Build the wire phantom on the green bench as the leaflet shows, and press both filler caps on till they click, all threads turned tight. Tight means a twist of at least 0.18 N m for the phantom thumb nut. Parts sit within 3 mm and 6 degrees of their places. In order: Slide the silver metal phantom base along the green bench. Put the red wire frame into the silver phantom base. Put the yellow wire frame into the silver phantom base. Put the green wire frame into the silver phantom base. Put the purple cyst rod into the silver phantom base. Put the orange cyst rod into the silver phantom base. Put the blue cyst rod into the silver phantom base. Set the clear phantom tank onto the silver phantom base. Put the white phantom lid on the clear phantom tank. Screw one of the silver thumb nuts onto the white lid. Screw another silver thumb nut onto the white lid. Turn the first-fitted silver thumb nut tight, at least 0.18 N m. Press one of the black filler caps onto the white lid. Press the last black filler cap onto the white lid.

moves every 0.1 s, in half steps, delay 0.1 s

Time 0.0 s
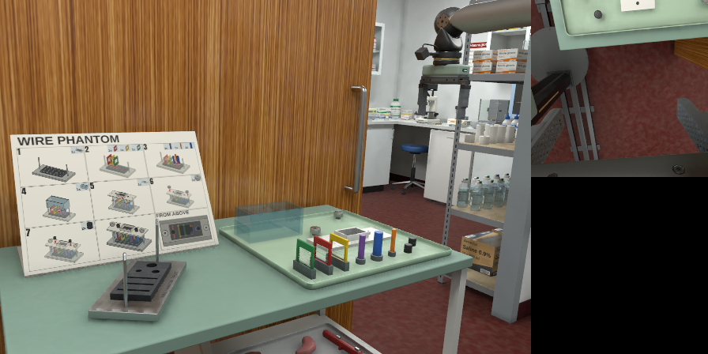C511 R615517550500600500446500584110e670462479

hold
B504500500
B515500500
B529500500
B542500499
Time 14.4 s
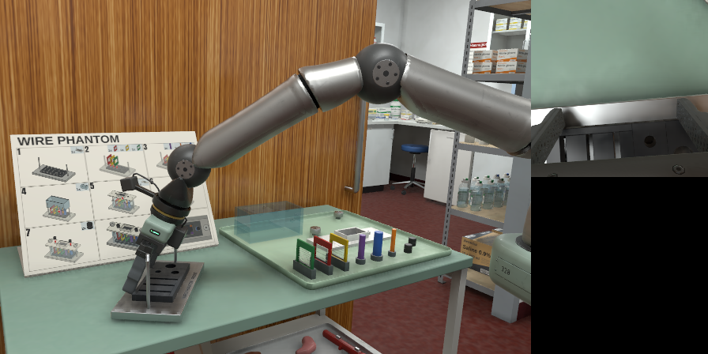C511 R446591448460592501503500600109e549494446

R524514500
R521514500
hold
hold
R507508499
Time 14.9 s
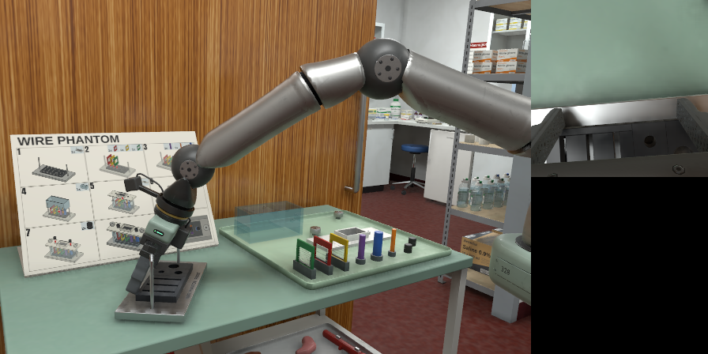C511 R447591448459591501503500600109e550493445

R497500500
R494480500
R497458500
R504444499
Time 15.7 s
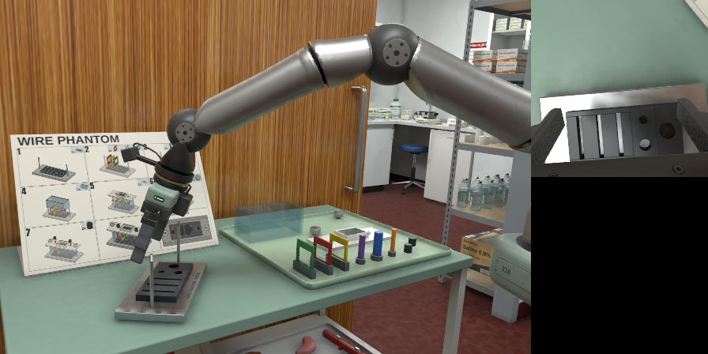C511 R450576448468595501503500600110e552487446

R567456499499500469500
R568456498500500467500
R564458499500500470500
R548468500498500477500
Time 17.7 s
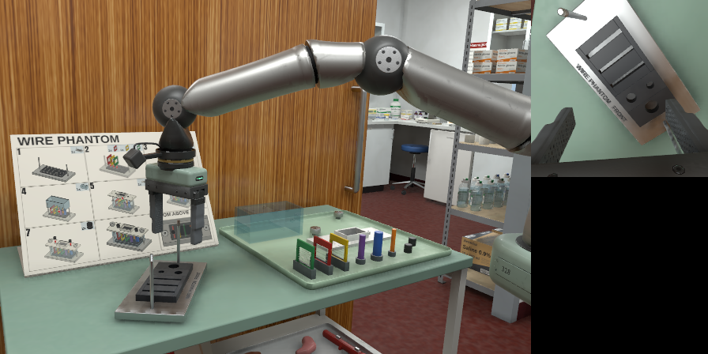C511 R462571448500600500414500551088e551491451

R487514501500452500500
R487512501500458500500
R489512499500464500500
R492510500501470501500
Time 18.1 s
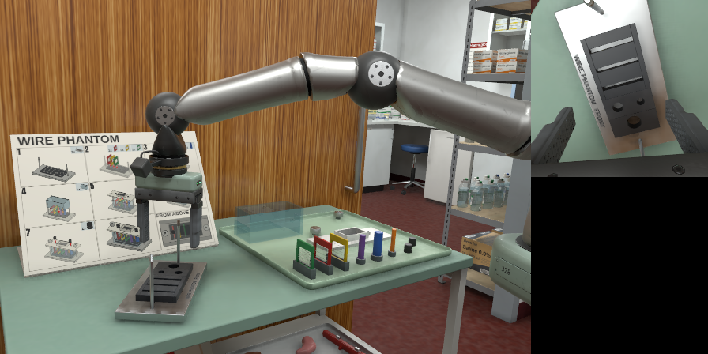C511 R459574448501600500401501516088e548499452

R494510500501476501500
R497520500500486500500
R499532501500494500500
R499540501
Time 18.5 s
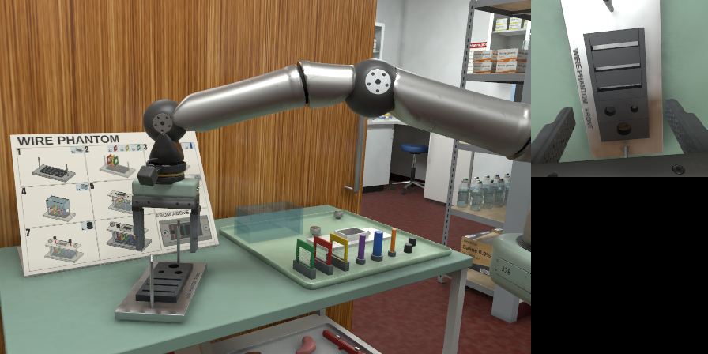C511 R459578448500600500400500503088e547501452

R500538500
R500524500
hold
hold
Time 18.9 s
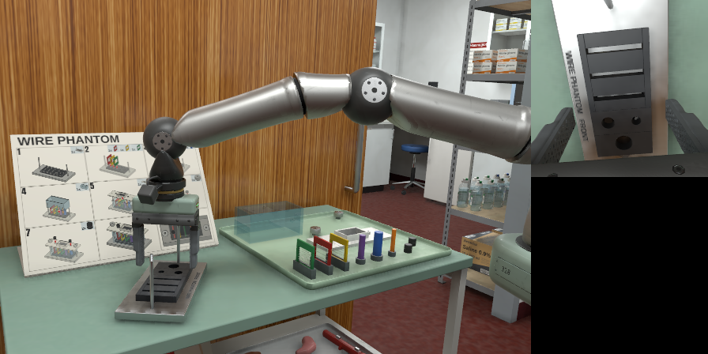C511 R458584448500600501400500503088e546504452

hold
R500508500
R500518500
R500530500
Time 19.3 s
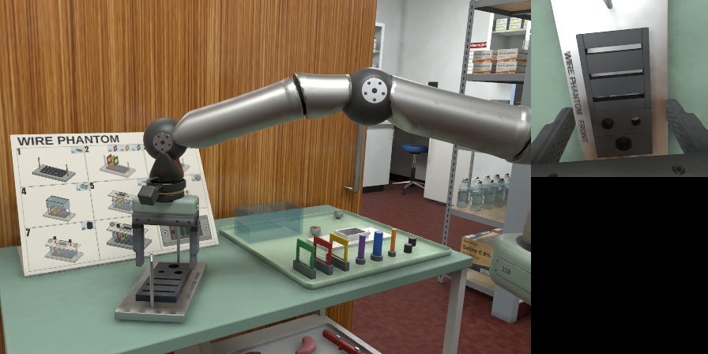C511 R458585448500600501400500503088e546504452

R499534499
R499530499
R500522500499498501500
hold
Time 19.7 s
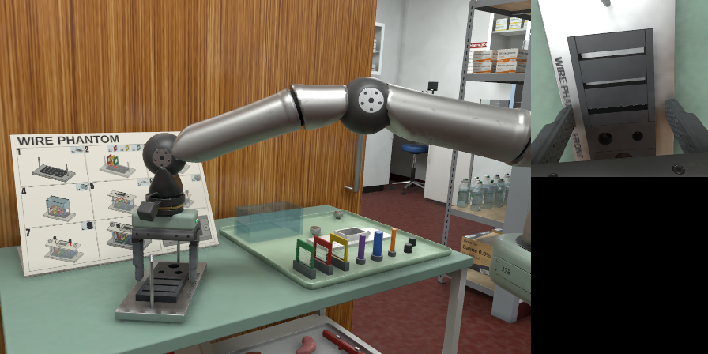C511 R458592448500600500400500503088e545508452

R500504500
hold
R500500500500500500460
R501500501500500500460
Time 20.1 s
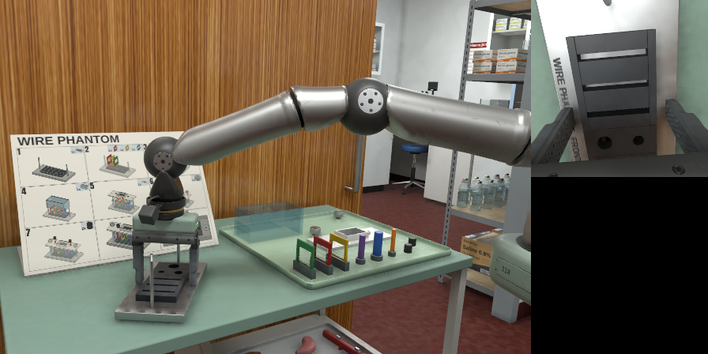C511 R458593448500600500400500502084e545509452

R500500500500500500460
R500500500500500500490
R501500501500500500490
R503500503500500500490
R505500503
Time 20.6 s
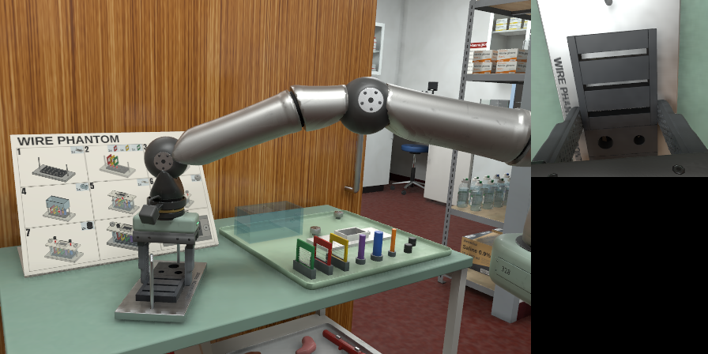C511 R458593448500600500400500502070e545508452

R507500505
R508500506
hold
hold
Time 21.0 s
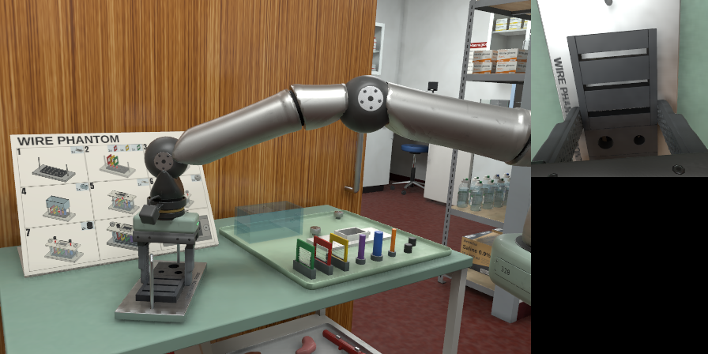C511 R458593448499600500400499502070e546507452

hold
R508500506501500499540
hold
R507500505
hold
R500486500
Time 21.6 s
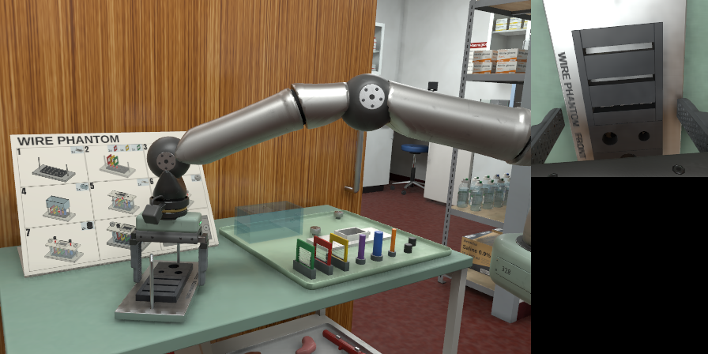C511 R460593449500600500400500502110e546507453

R500464500
R500442500
R499430499
R497422497
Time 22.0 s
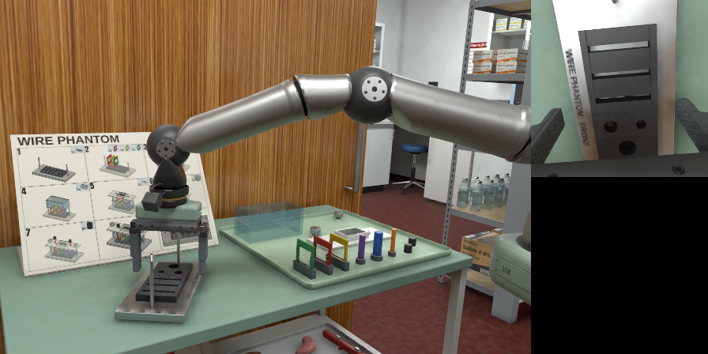C511 R460586449500600500400500502110e547503453

R496418496
R496422496
R496436498
R504460502499500499460
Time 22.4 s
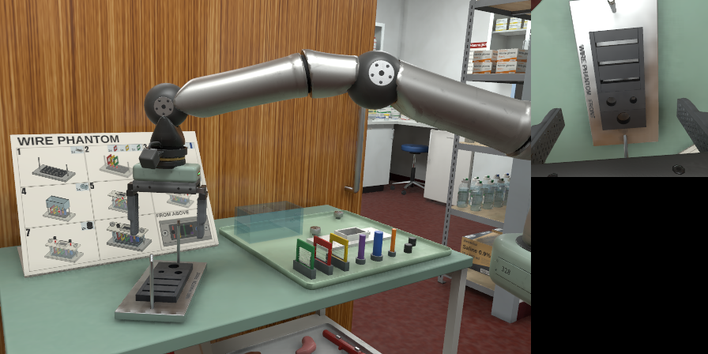C511 R459568448500600500400500502110e549497452

R521484508499496499460
R544500519500490500460
R568506528500484500460
R583506533500482500467
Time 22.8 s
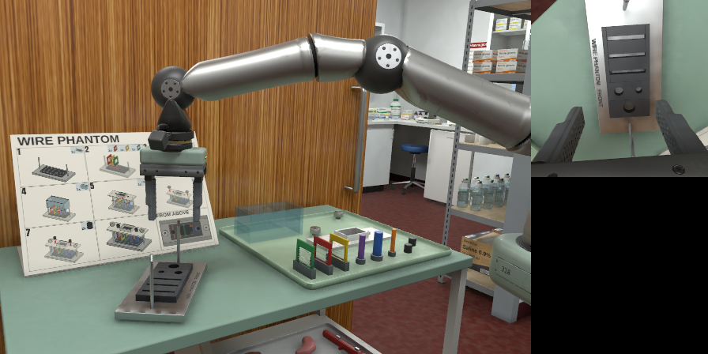C511 R466563451500600500400500497043e555482456

R590506538500480500500
R594508539500478500500
R596508538499478499500
R596508538499478499500
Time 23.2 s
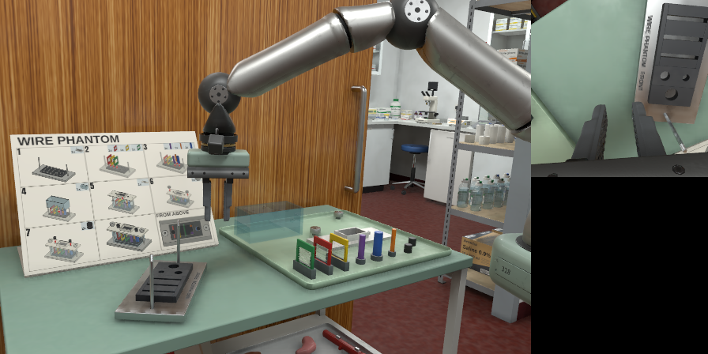C511 R483565459499600500401499483024e566468462

R594508539500480500500
R594508539501480499500
R594508539500478497500
R593510538499478499500
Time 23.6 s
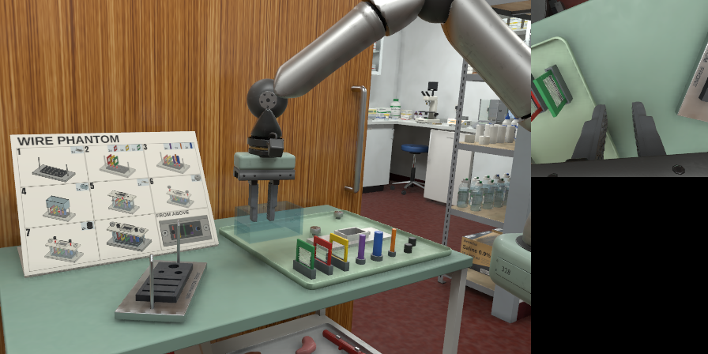C511 R504566468499600500406499467024e579457468

R591514539500480500500
R589520536500480500500
R580526533499482499500
R561528526500486497500
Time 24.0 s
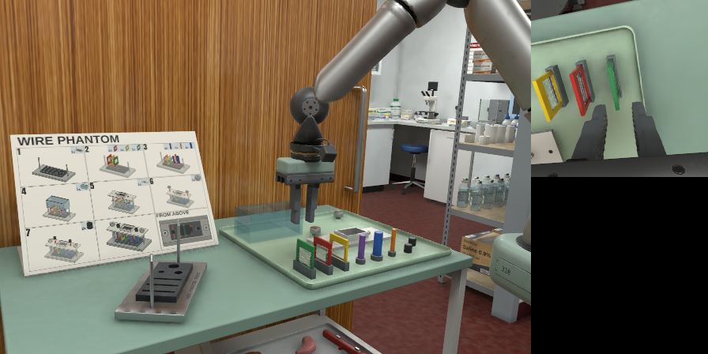C511 R525570476499600500412499452024e591449472

R535526515501492499500
R515518508
R505508503
hold
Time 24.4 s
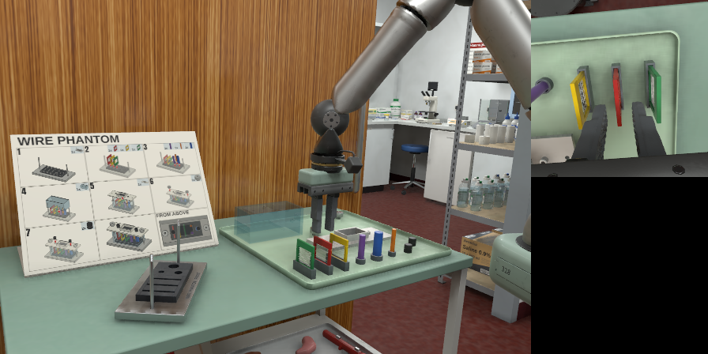C511 R534575480500600500416500446024e594449474

hold
R500516500
R500532500
R500536500
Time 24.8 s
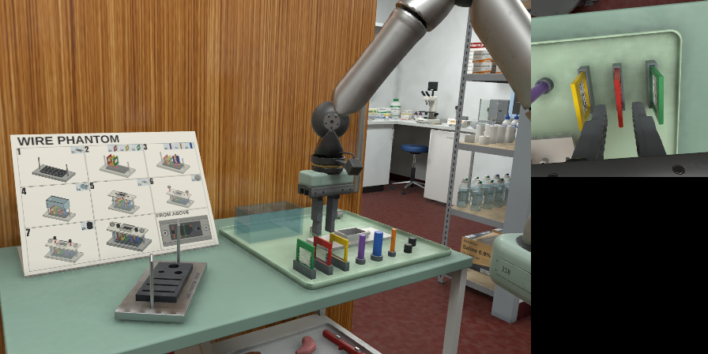C511 R534577480500600500416500446024e593449475

R500530500
R500518500
R500506500
hold
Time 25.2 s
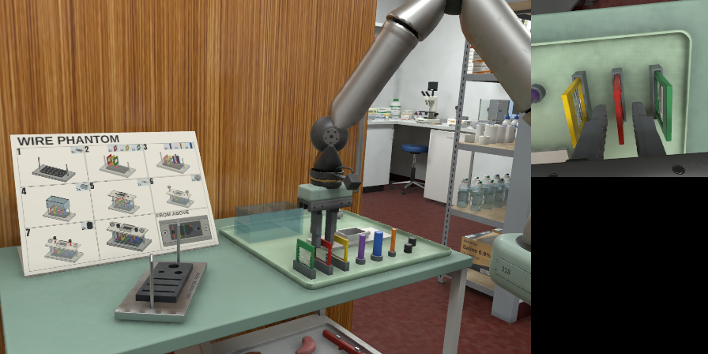C511 R534583480500600500416500446024e589453476

R500500500500500500476
hold
hold
hold
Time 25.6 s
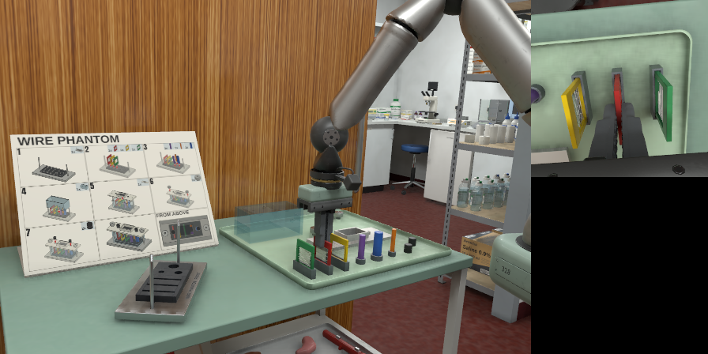C511 R534583480500600500416500446004e589453476

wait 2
R500484500
R500464500
R499440499
R497422497500504500500
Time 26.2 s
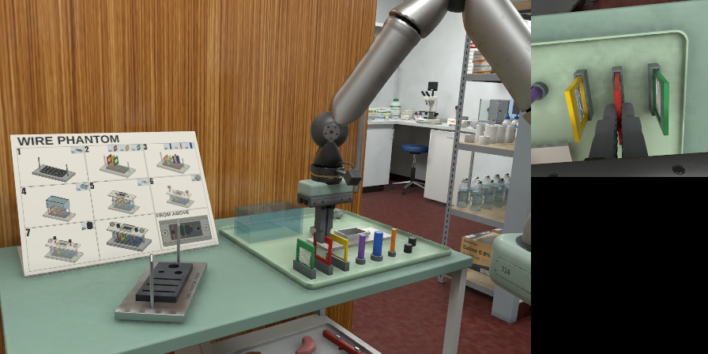C511 R534579480500600500416500446004e591451475

R491410490499516499500
R483412478499528499500
R469432463500544500500
R459456451500560500500
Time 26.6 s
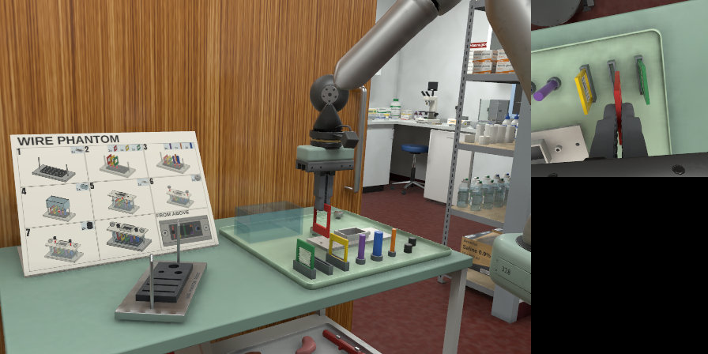C511 R531559476500600500408500461004e601443467

R452484446500568500500
R449502446500570500500
R444512446500570500500
R435514445500570500500
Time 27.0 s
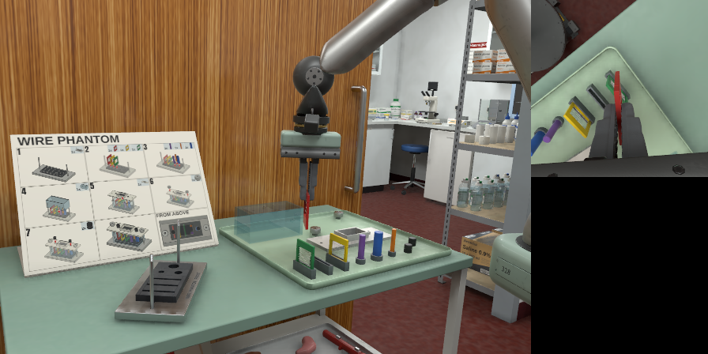C511 R522555466500600500400500505004e596444462

R425514446499570501500
R419514449499568501500
R415514453501566501500
R413512457501562501500
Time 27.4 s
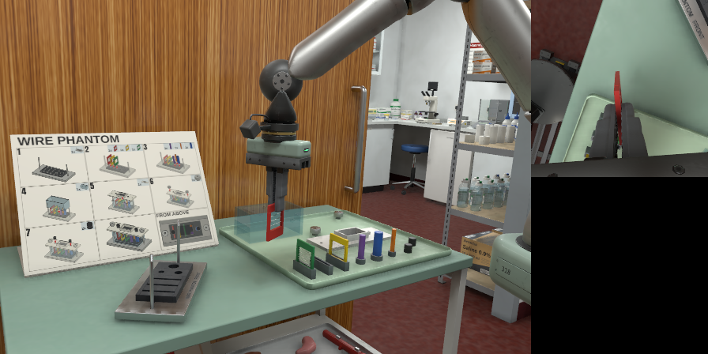C511 R506558454500600499417501556004e582451456

R410512460500558500500
R410512462500554500500
R409514464500552503500
R409514464500552503500
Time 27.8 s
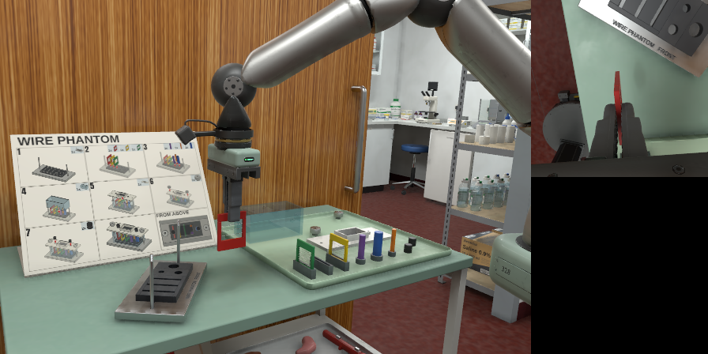C511 R486561445501600500450500587004e567464448

R408520467500550500500
R413528468500548500500
R426538472500542503500
R443544478500532503500
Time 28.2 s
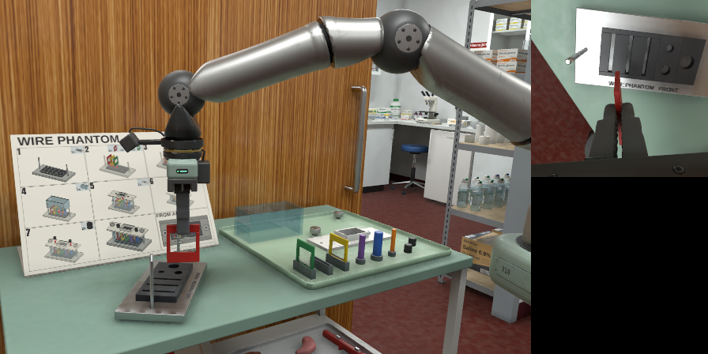C511 R466566437501600500487500599004e553485441

R468540488500518503500
R489532497
R499514501
hold
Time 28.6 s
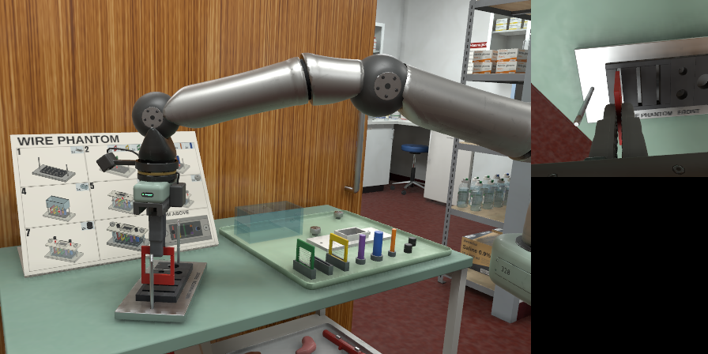C511 R458574434499600500503500600004e547500439

hold
hold
hold
R500504500
R501508499
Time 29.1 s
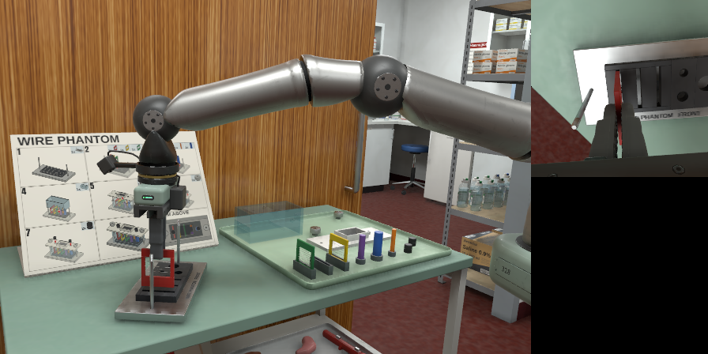C511 R458575434499600500502500600004e547500439

R501510499
R500510500
R500512500
R500512500
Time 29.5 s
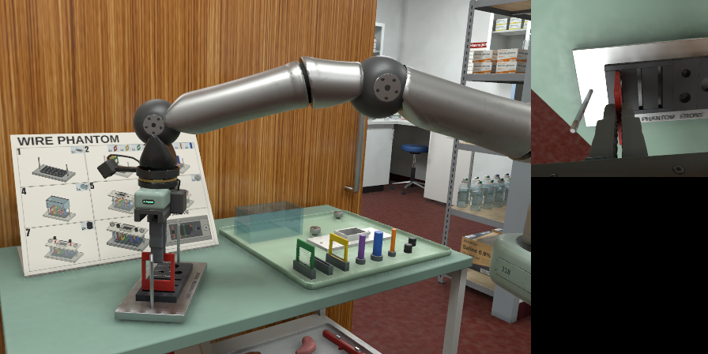C511 R458577434499600500502500600004e547500439

R500512500
R500510500499500499500
R500508500
R500506500
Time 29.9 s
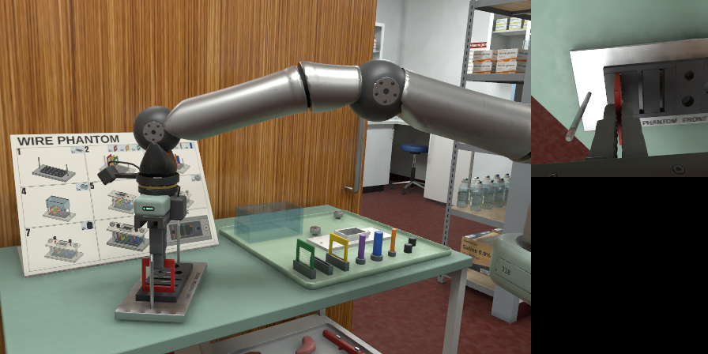C511 R458579434500600500503500600004e547502439

hold
hold
R500502500500500500511
hold
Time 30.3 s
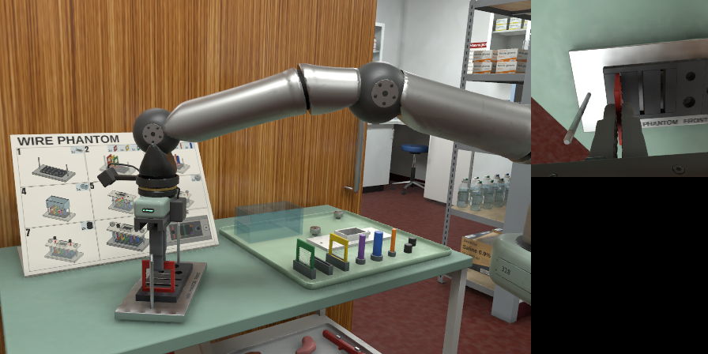C511 R458580434500600500503500600004e547502439

hold
hold
R500496500
R500482500
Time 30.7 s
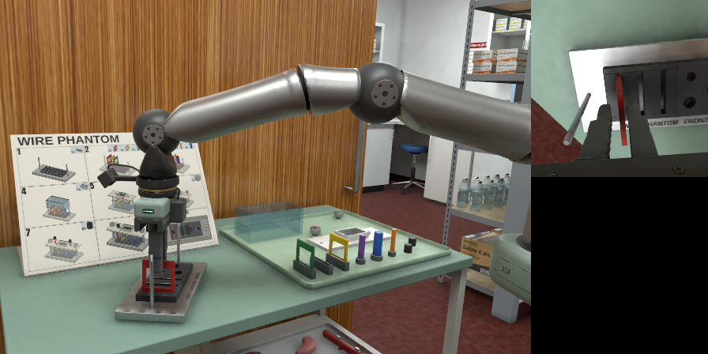C511 R458580434500600500503500600015e547502439

R504466502
R519454512500506500500
R541452525500514500509
R564464539500522500500
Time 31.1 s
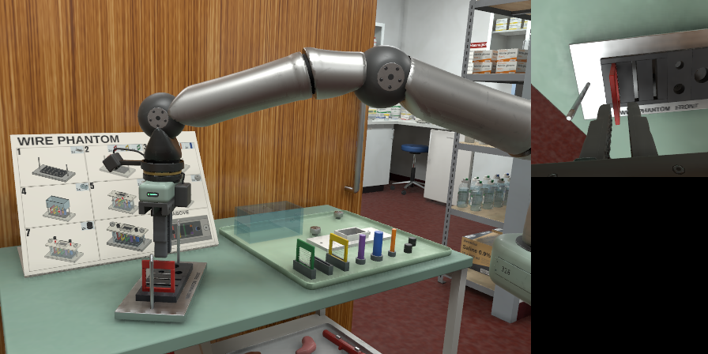C511 R461572436500600500506500600015e549496439

R582478550501526499500
R589488555501528499500
R590494556500530500500
R592498555499530499500
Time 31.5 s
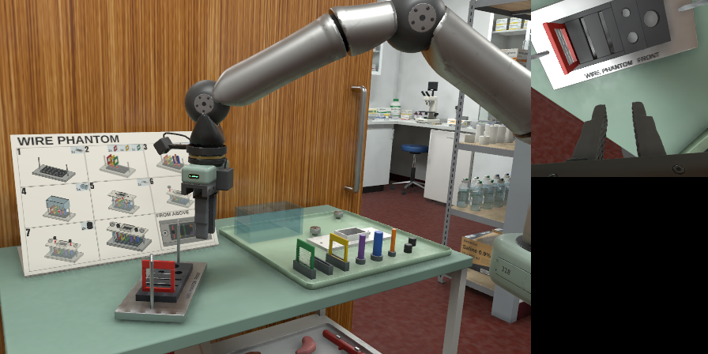C511 R479568447499600500526500597024e560473443

R592500555499530499500
R589502555501530499500
R589502555501530499500
R589502555499528499500
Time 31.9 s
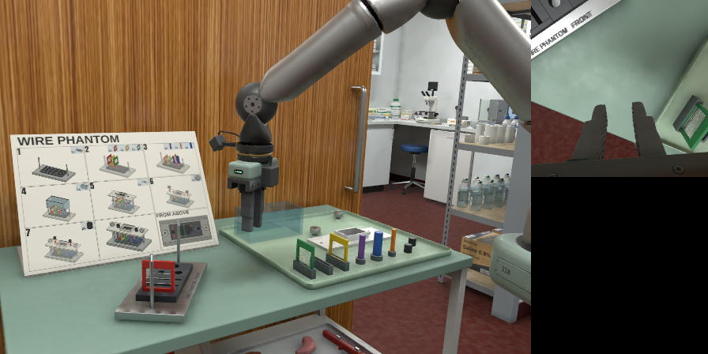C511 R502568461499600500550500586024e575457447

R590502556499528499500
R591502553501530499500
R589504552501530499500
R589506555499528499500
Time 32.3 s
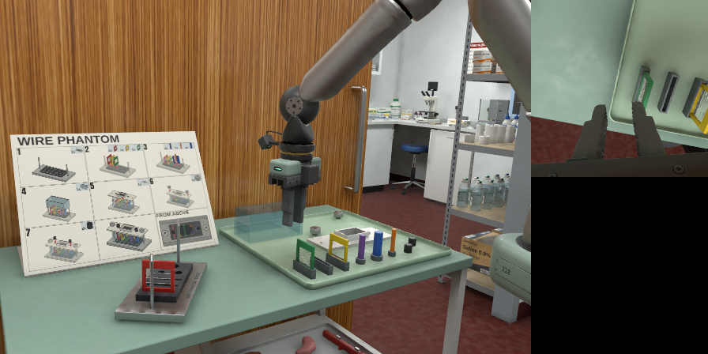C511 R520569471499600500567500575024e583450450

R588510556499528499500
R582516550500528500500
R573522542501524499500
R548526530501516499500
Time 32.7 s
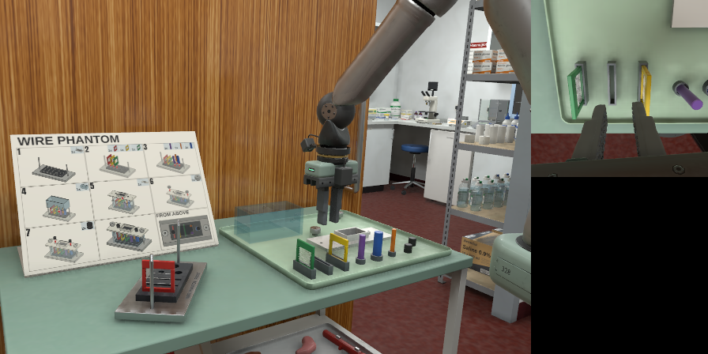C511 R538572483499600500581500559024e591445454

R523524514500508500500
R510514505
R503504503
hold
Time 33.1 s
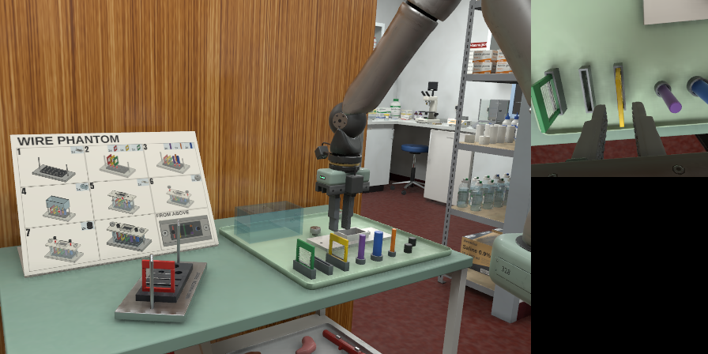C511 R544576486500600500584500554024e591446456

hold
R500516500
R500532500
R499536501
R500530500
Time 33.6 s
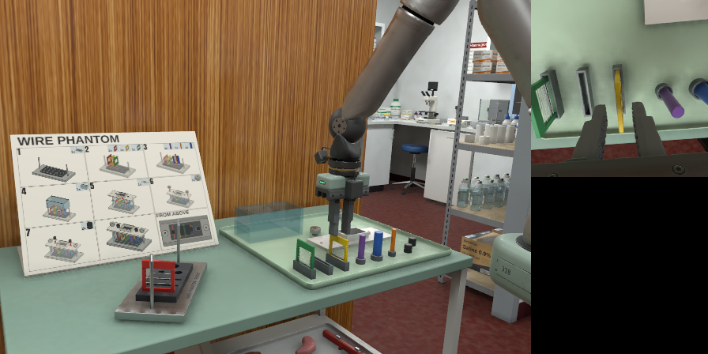C511 R543579486500600500584500554024e588447457

R500518500
hold
hold
R500500500500500500476
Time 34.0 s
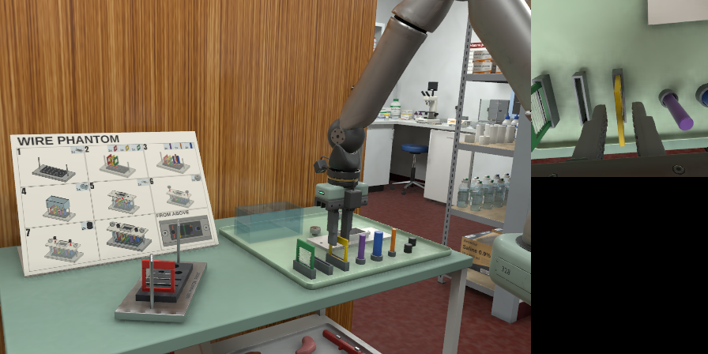C511 R543583486500600500584500554024e585449458

R500500500
hold
hold
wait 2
R500482500
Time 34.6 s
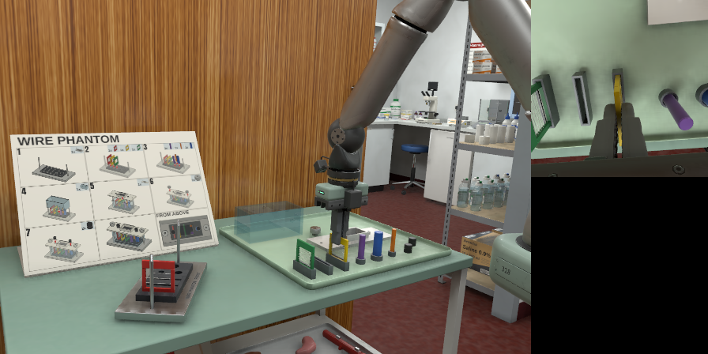C511 R543583486500600500584500554004e586449458

R500462500
R499438499
R495418497
R488406492500496500500
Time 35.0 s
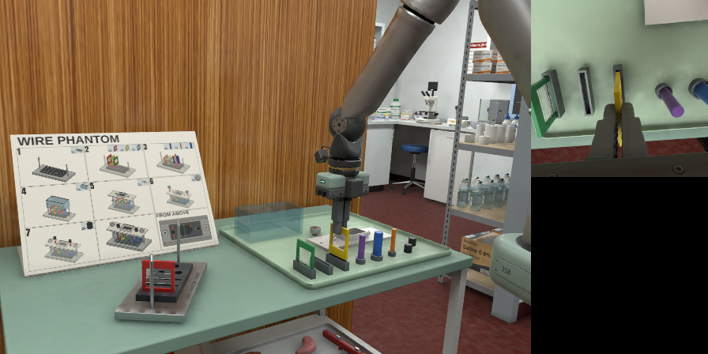C511 R543575486500600500584500554004e591446456

R478406487499492499500
R457416479500486497500
R441430470501480499500
R426454459500476500500
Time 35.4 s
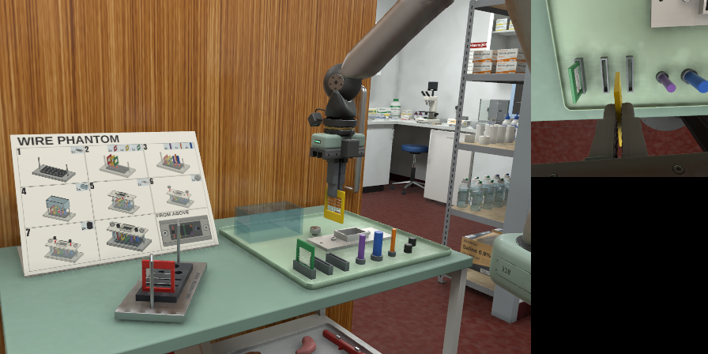C511 R538555483500600500581500559004e601440451

R416480454500472500500e462518499
R410502454500472500500
R410516454499472501500
R412522453499470501500
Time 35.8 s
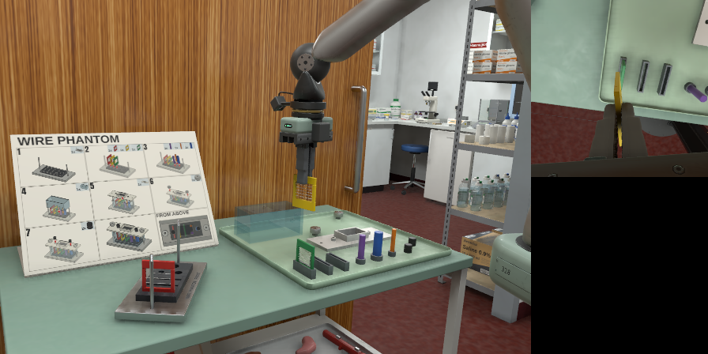C511 R520549474501600501567499574004e594444450

R412526453500470500500
R412526453501472501500
R412526453500472503500
R413524454499472501500
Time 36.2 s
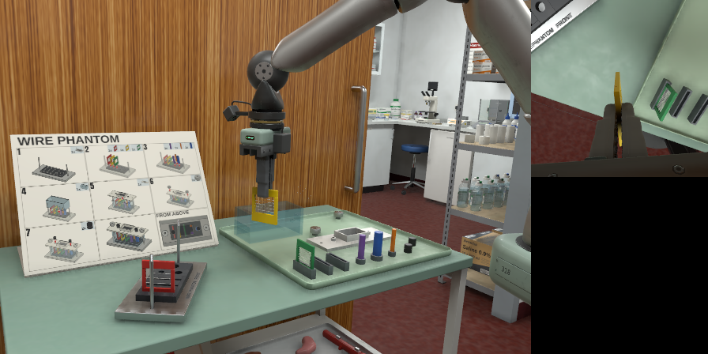C511 R500554463501600501548499587004e579453448

R413526454500472500500
R412528453499472501500
R413528454500472503500
R415532456501472501500
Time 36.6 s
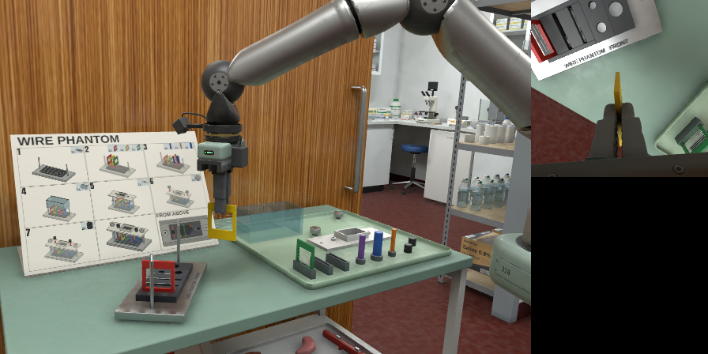C511 R481560452501600500528500596004e564468446

R417536456500472500500
R426542462499476501500
R441544470500482503500
R466540483500490503500
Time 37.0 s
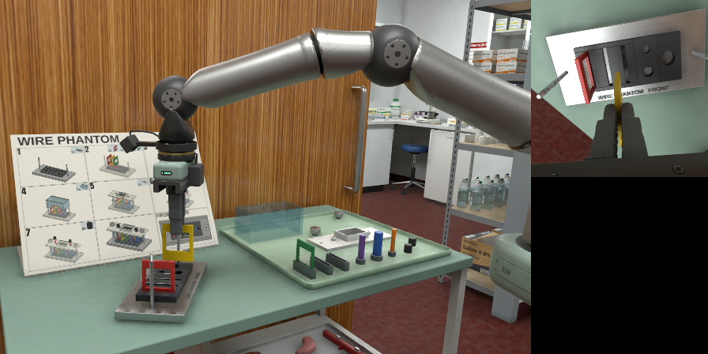C511 R461569442501600500506500600004e549496443

R486532494500496500500
R497516500
hold
hold
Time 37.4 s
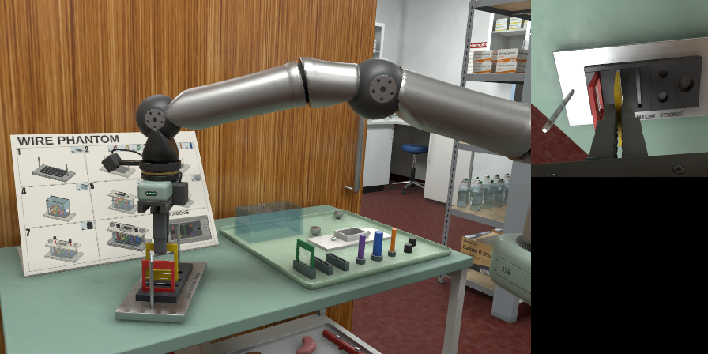C511 R458575440500600500503500600004e547501442

hold
R500504500
R500508500500498500500
R500512500
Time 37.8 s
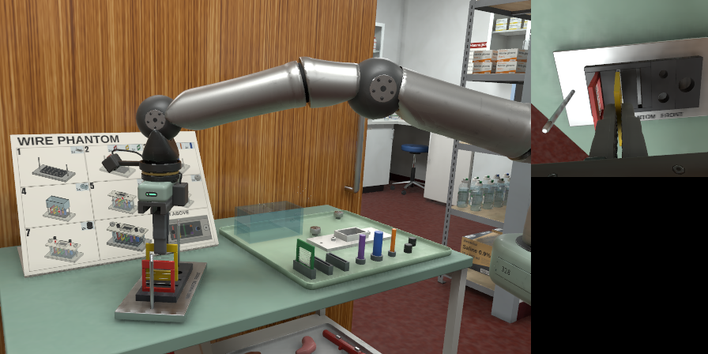C511 R458575440500600500503500600004e547501442

R500512500
R500510500
R500510500
R500512500
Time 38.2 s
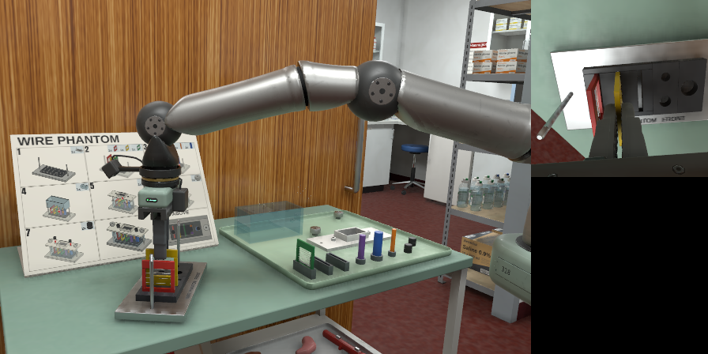C511 R458578440500600500502500600004e547502442

R500512500
R500510500
R500506500
hold
